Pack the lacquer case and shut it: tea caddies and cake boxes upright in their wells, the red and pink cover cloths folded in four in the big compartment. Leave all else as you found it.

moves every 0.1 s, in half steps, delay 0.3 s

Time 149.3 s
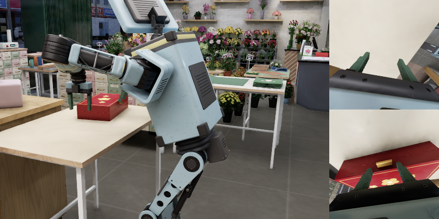C515 R436607730460591508480500402068e518555772 L400596618500600500598500480080e402523543

R511470499499500489500
R504488500
hold
hold
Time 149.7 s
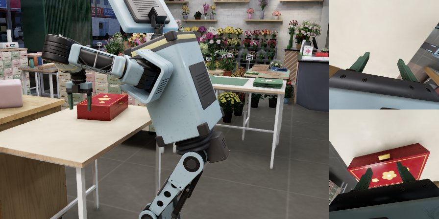C515 R440593729473596506480500402068e515550772 L400596617500600500598500480080e402523543

hold
hold
hold
hold
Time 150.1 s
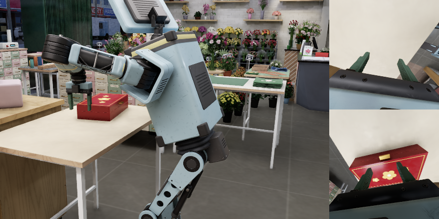C515 R440592729474596506480500402068e515550772 L400596617500600500598500480080e402523543

hold
hold
hold
hold
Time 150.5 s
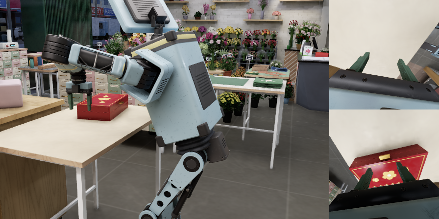C515 R440592729474596506480500402068e515550772 L400596617500600500598500480080e402523543

hold
hold
hold
hold
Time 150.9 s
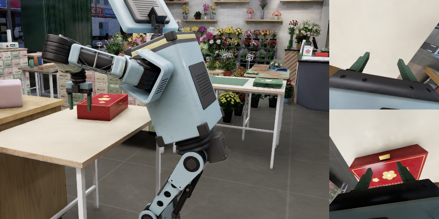C515 R440592729474596506480500402068e515550772 L400596617500600500598500480080e402523543

done
